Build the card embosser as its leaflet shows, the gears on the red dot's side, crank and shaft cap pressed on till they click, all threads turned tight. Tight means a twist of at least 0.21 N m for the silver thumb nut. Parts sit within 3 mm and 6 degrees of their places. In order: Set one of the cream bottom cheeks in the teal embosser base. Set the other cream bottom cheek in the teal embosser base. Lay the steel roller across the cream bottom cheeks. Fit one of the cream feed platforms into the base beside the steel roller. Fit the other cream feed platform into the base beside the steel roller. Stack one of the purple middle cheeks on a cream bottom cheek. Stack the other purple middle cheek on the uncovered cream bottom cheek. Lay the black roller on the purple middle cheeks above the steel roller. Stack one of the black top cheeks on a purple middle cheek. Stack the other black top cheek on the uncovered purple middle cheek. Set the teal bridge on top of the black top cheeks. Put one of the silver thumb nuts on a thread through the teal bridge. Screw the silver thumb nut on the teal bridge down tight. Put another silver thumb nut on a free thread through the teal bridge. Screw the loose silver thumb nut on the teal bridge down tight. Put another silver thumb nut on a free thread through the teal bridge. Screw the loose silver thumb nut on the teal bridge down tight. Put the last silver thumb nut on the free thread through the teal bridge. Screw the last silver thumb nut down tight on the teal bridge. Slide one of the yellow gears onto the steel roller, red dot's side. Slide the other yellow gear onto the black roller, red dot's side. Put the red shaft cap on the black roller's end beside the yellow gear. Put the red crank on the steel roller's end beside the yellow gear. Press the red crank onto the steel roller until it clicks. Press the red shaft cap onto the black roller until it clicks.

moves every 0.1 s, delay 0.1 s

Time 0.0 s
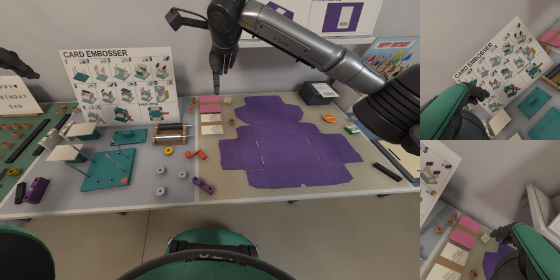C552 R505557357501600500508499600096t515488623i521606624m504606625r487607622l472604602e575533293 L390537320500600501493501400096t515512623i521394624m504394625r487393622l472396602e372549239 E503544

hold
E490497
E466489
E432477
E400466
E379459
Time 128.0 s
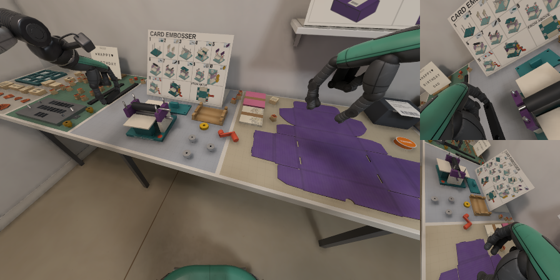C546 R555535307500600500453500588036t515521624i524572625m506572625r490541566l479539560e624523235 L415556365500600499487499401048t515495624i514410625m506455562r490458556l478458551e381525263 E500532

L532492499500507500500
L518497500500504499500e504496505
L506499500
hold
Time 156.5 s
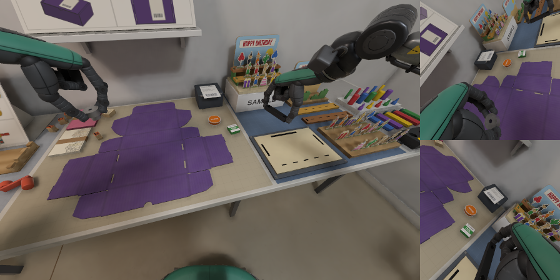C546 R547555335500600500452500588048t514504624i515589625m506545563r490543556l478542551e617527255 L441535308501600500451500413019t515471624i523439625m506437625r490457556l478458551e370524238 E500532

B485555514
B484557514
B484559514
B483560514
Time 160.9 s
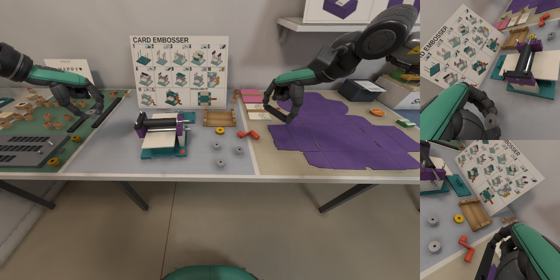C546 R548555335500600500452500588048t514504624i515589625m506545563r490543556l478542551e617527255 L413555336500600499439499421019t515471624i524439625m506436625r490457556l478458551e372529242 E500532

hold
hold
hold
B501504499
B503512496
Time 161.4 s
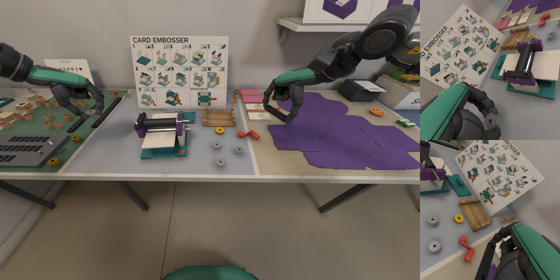C546 R547555335500600500452500588048t514504624i515589625m506545563r490543556l478542551e617527255 L413555336500600499439500421019t515471624i524439625m506436625r490457556l478458551e371529242 E500532

B505519493
B505518494
hold
hold
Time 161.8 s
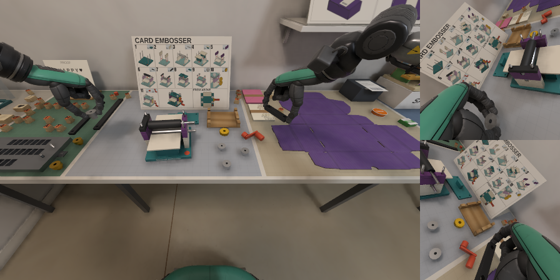C546 R548555335501600500452500588048t514504624i515589625m506545563r490543556l478542551e619527254 L413556336500600499439500421019t515471624i524439625m506436625r490457556l478458551e373529241 E500532

L505496498501500501500t502483495m500510496
hold
hold
L497502501
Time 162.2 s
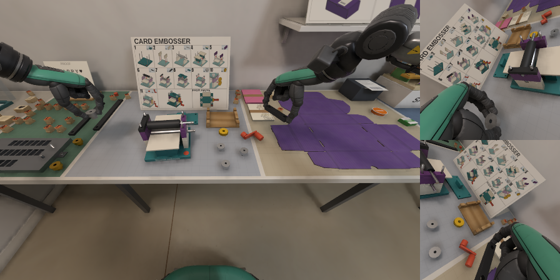C546 R547555335500600500452500588048t514504624i515589625m506545563r490543556l478542551e616527255 L413555336500600500439500421019t516471624i524438625m507436625r490457556l478458551e371529242 E500532

hold
hold
hold
hold
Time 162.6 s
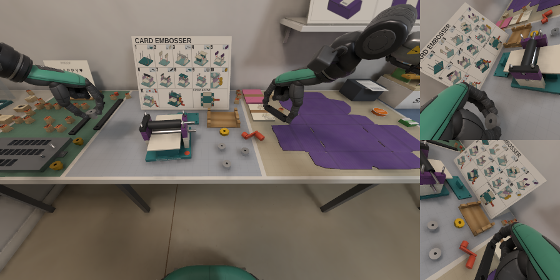C546 R547555335500600500452500588048t514504624i515589625m506545563r490543556l478542551e617527255 L413555336500600500439500421019t516471624i524438625m507436625r490457556l478458551e371529241 E500532

R486499500500502500500
R471499501500505500500
R457499502500507500500
R450499503500509499500
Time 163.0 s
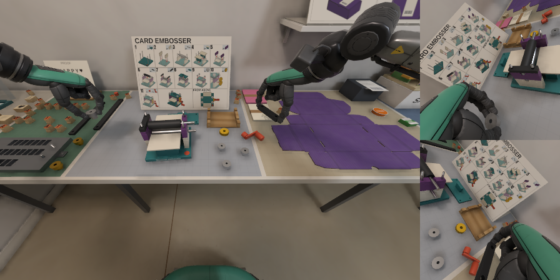C546 R540555335500600500456500590048t514504624i515589625m506545563r490543556l478542551e615527259 L413555336500600500439500421019t516471624i524438625m507436625r490457556l478458551e371529242 E500532

R445499502500509499500
R444498502501509500500
R444498502501510500500
R445498502500510500500e455488532
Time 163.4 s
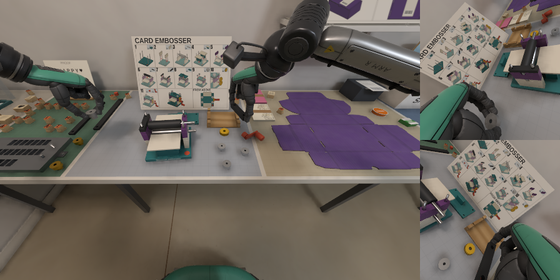C546 R517555337501600500468500595048t514504624i515589625m506545563r490543556l478542551e602525274 L413555336500600500439500421019t516471624i524438625m507436625r490457556l478458551e371529241 E500532

R445499502500509500500t502522499
R445499502501509500500
R445499502501509500500
R448498502501509500500
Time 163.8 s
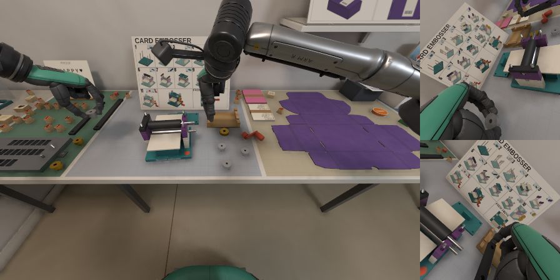C546 R495555338501600500482500598048t515504624i515589625m506545563r490543556l478542551e582521286 L413555336500600500439500421019t516471624i524438625m507436625r490457556l478458551e371529241 E500532

R456499501500508500500
R467499501500506500500
R483499501
R495499500
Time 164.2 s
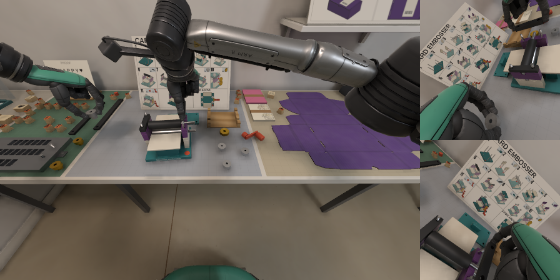C546 R478554339502600500492500600048t515504624i515589625m506545563r490543556l478542551e563518292 L413555336500600500439500421019t516471624i524438625m507436625r490457556l478458551e372529241 E500532

hold
hold
hold
hold
R501501500
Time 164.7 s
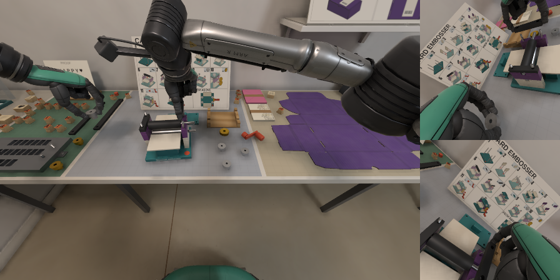C546 R478554339502600501492500600048t515504624i515589625m506545563r490543556l478542551e561518292 L413555336500600500439500421019t516471624i524438625m507436625r490457556l478458551e371529241 E500532

R501503500
R501504500
R501505500501500501500
R501505500
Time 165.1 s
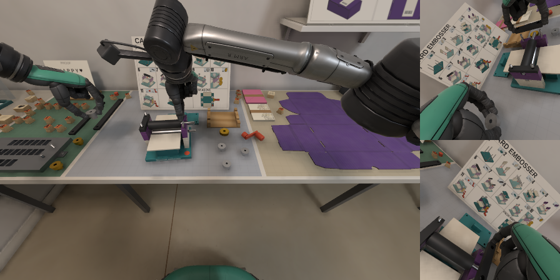C546 R478555339501600501492500600048t515504624i515589625m506545563r490543556l478542551e561518292 L413555336500600500439500421019t516471624i524438625m507436625r490457556l478458551e371529241 E500532

R501505500
R501504500
R501504500
R500504500
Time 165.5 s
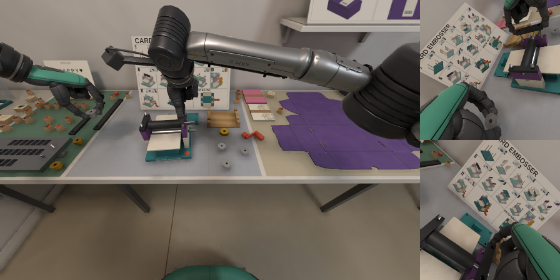C546 R478558340501600501492499600048t515504624i515589625m506545563r490543556l478542551e562519292 L413555336500600500439500421019t516471624i524438625m507436625r490457556l478458551e371529241 E500532

R500504500
R500504500
R500505500
R500505499
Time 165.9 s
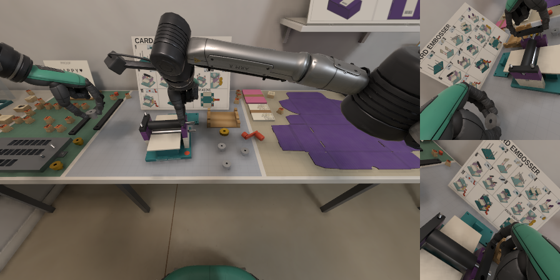C546 R478559340501600501492499600048t515504624i515589625m506545563r490543556l478542551e563520292 L413555336500600500439500421019t516471624i524438625m507436625r490457556l478458551e371529241 E500532

R500505499 Lt500484495
R500505500
R500505500
R500505500
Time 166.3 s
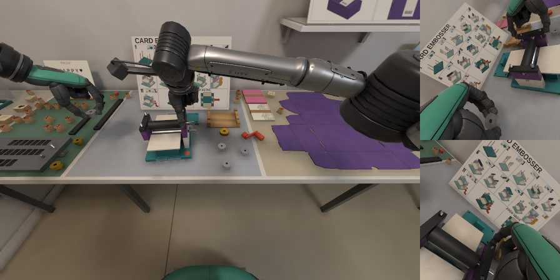C546 R478562340501600501492499600048t515504624i515589625m506545563r490543556l478542551e563521292 L413555336500600500439500421019t515471624i524439625m507436625r490457556l478458551e371529241 E500532

R500505500
R500505500
R501505499
R501504499
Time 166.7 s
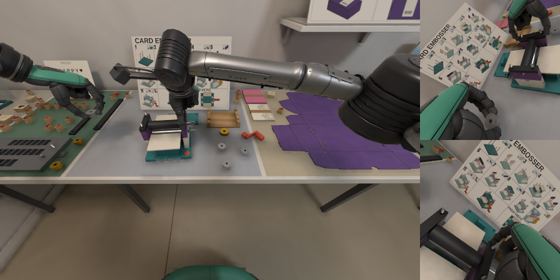C546 R478564340501600501492499600048t515504624i515589625m506545563r490543556l478542551e563522292 L413555336500600500439500421019t515471624i524439625m507436625r490457556l478458551e371529242 E500532

R500502500
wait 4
Rt500517500i501483500
Rt500506500i500494500
Rt500499500i500501500
Rt500499500i500501500
Rt500498500i500502500
Rt500498500i500502500
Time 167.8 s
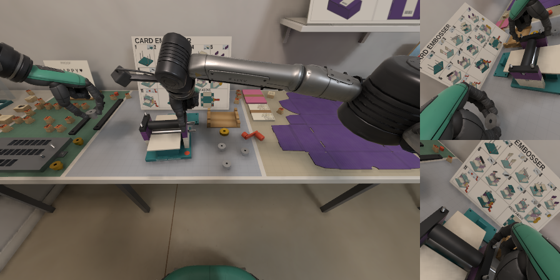C546 R478565340501600501492499600052t515502624i515592625m506545563r490543556l478542551e563523292 L413555336500600500439500421019t515471624i524439625m507436625r490457556l478458551e371529241 E500532

Rt500495500i500505500m500499502r500499501l500499501
Rm500499505r500500503
Rm500500506r500499504l500499504
Rm500500506r500499503l501497505
R500498500m500500506r500498506l501498506
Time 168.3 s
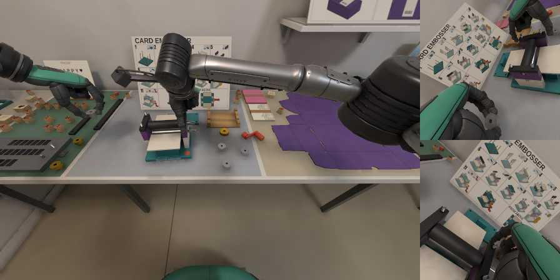C546 R478565340501600501492499600058t515497624i514596625m506544567r490543559l478541552e563523292 L413555336500600500439500421019t515471624i524439625m507436625r490457556l478458551e371529241 E500532

R500488500m500499505
R500477499r500499505l500501503 Lm499511495
R500472499r500500502l500500502
R500475499m500500501
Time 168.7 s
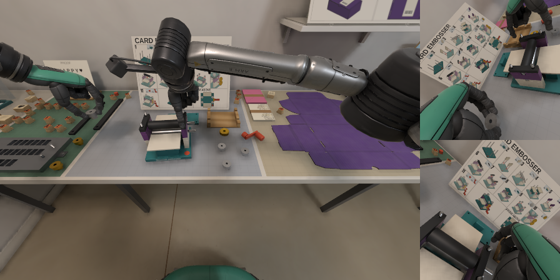C546 R478561340501600501492499600058t515497624i514597625m506544573r490540565l478539558e563521292 L413555336500600500439500421019t515471624i524439625m506436625r490457556l478458551e371529241 E500532

R501485500
R500494500
R500499500
hold
hold
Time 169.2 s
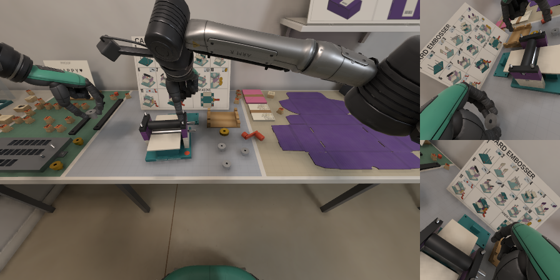C546 R478554340501600501492499600058t515497624i514597625m506544574r490540566l478539560e562518292 L413555336500600500439500421019t515471624i524439625m506437625r490457556l478458551e371529241 E500532

Rt500499500i502501500m500500504
Rt500497500i504504500m499505522
Rt500493499i507508499m499525542
Rt501492499i507508499m500548543
Rm501551528
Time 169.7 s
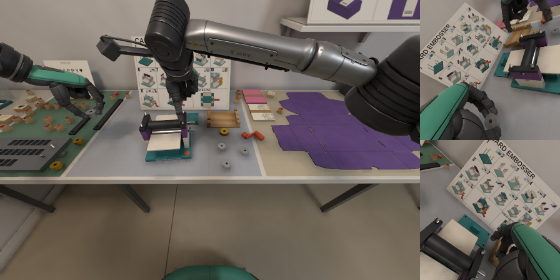C546 R478554340501600501492499600066t515493624i519601625m505548598r490540566l478539560e562517292 L413555336500600500439500421019t515471624i524439625m506437625r490457556l478458551e371529241 E500532

Rm501537509
Ri501500500m501521501
hold
hold
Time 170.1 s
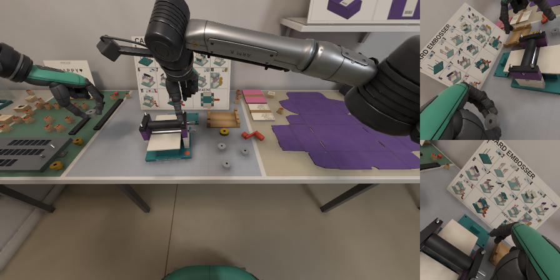C546 R478554340501600501492499600096t515488623i523606624m506602626r490540566l478539560e562518292 L413555336500600500439500421019t515471624i524439625m506437625r490457556l478458551e371529241 E500532

R497496512t500506501i500495501m500498500
R494494526499501500500t500512501i500489501m500492500
R490497540t499516501i500485501m500488500
R488504548499501500500t499513500i500488500m500488500
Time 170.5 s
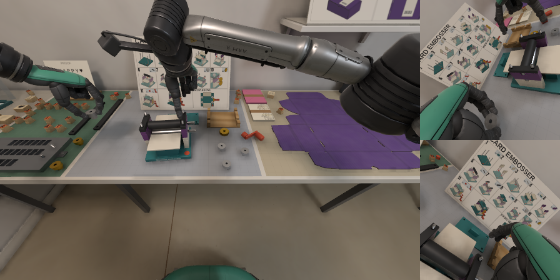C546 R477553343501600501492499600096t516491624i524603625m506605625r490540566l478539560e559517292 L413555336500600500439500421019t515471624i524439625m506437625r490457556l478458551e371529242 E500532

R487515549t500513500i500488500m500488500
R488526546500501501500t500514500i500488500m500488500
R490536538t500515500i500488500m500488500
R491541531t500512500i500488500m500488500
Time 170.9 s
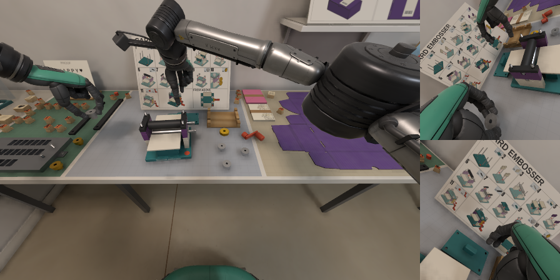C546 R472558364501600498493502600059t515511624i524583625m506588625r490540566l478539560e544520292 L413555336500600500439500421019t515471624i524439625m506437625r490457556l478458551e371529241 E500532

R493537521502501500500t500504500i500495500m500488500
R495529513t500502500i500495500m500495500
R498517506t500502500i500497500m500495500
Rm500499500
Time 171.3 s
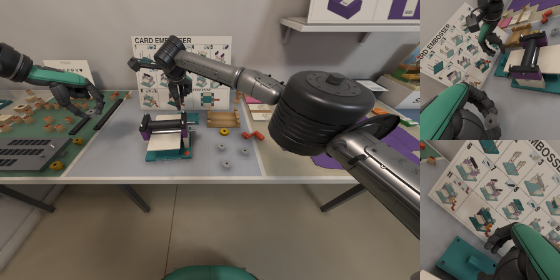C546 R470572374501600499494501600038t515521624i524573625m506574625r490540566l478539560e534527291 L413555336500600500439500421019t515471624i524439625m506437625r490457556l478458551e371529241 E500532

Rt501509498i500495499m500495499r500500498l501501498
Rt500501500i500499500m500499500r500500501l501500500
R500501500t500508499i500496499m500495499r500500499l500500499
R501507501t500496501i500502500m500500501r500500501l500500501
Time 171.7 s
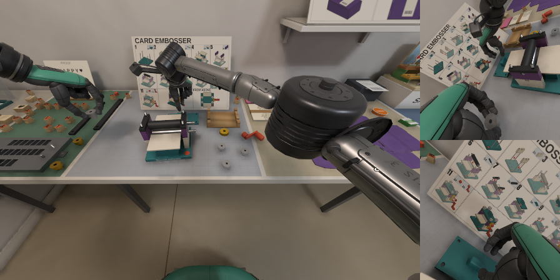C546 R469574374500600500494500600028t515527623i524568625m506570625r490540565l479539559e533528291 L413555336500600500439500421019t515471624i524439625m506437625r490457556l478458551e371529241 E500532

R502515502
R502519502500501500500
R501520501
R500519501
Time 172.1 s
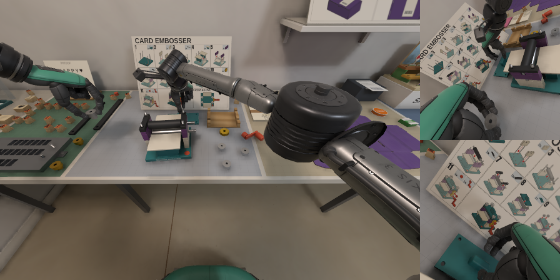C546 R470579375501600500495500600031t515524624i524570625m506570626r490540566l479539559e533530291 L413555336500600500439500421019t515471624i524439625m506437625r490457556l478458551e371529241 E500532

R500517500
R500510499
R500503500
hold
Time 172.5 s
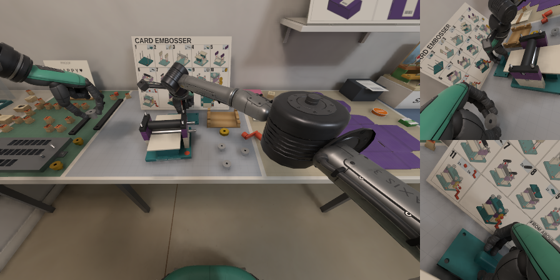C546 R470586375501600500495500600032t515523624i524570625m506570626r490540566l479539560e532533290 L413555336500600500439500421019t515471624i524439625m506437625r490457556l478458551e371529241 E500532

hold
Rt500503500i500499501m500496500
Rt500505500i500497501m500494500
Rt500505500i500496500m500494499
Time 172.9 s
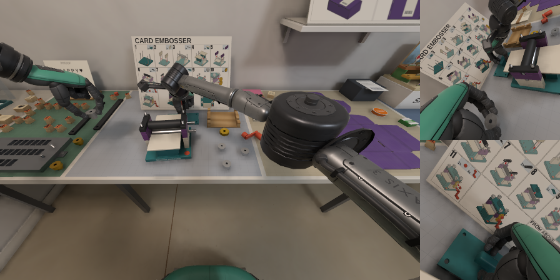C546 R470586375501600500495500600030t515524624i524570626m506568626r490540566l479539560e532533290 L413555336500600500439500421019t515471624i524439625m506437625r490457556l478458551e371529241 E500532

Rt500505500i500494500m500494500
Rt500504500i500494500m500494500
Rt499504500i500495500m500495500
Rt499504500i500494500m500494500
